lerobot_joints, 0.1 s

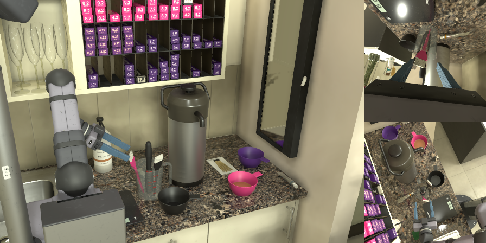R joints 2 39 102 -59 74 139, 429 -235 203, -24 -81 -54, 96 -27 -2, 80. Torso joints 919. Camera -850 63 909, 84 -36 -40, -38 -92 2
{"j1.pos": 1.8, "j2.pos": 39.2, "j3.pos": 101.7, "j4.pos": -58.5, "j5.pos": 73.5, "j6.pos": 139.1, "grip.pos": 62, "t1.pos": 919.0}

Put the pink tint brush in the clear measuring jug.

{"j1.pos": -2.2, "j2.pos": 36.3, "j3.pos": 100.5, "j4.pos": -54.9, "j5.pos": 78.1, "j6.pos": 137.2, "grip.pos": 62, "t1.pos": 919.0}
